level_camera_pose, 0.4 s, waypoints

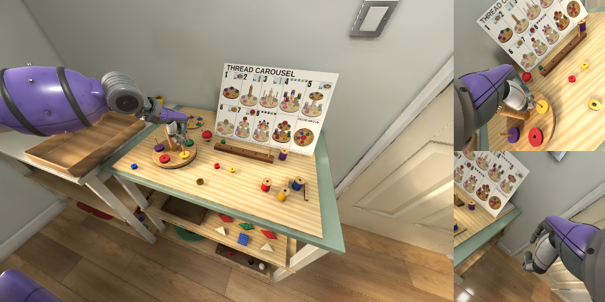R 466 205 199, 0 100 0, 17 0 99, 12, tips 17 28 106, 18 66 108, 6 43 74, -10 40 66. L -156 330 405, 0 100 0, -57 0 -82, 0, tips 15 -35 125, 17 -52 126, 6 -44 71, -10 -40 63. Base. Head 20 43. Camera 436, 0 68 73, 100 0 0
R617551300500600500517500599012t500500500i500500500m500500500r500500500 L461583351500600500443500418000t500500500i500500500m500500500r500500500 B500500500 E500500

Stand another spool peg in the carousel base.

Ri499500500 L461584351t501495499i500503500
